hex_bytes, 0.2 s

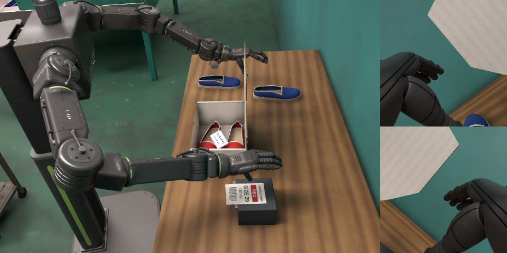R 129 724 662, 63 76 12, 76 -64 8, 81, tips 13 -10 103, 18 89 104, 3 89 105, -11 90 102, -23 85 87. L 185 723 1200, 62 77 -15, -76 64 12, 81, tips 12 10 103, 18 -89 104, 3 -89 106, -11 -90 102, -23 -88 86. Base. Camera 895, -7 64 77, 99 10 0

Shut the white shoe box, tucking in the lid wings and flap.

80B8047F88008008000008008008008008008008008008008008008008008008007F48017FB800800800011800800800800800800800800800800800800800800800800800800
